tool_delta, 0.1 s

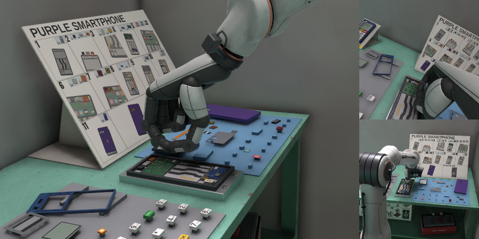R -30 296 736, -12 98 -14, -82 -2 57, 0, tips 25 57 153, 27 74 155, 10 62 94, -14 59 83, -30 57 76. Base. Camera 1098, -2 30 95, 100 5 0

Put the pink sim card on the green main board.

R470473483500500503506t500489501i498512501m499500509r500499506l500499505 B500500500
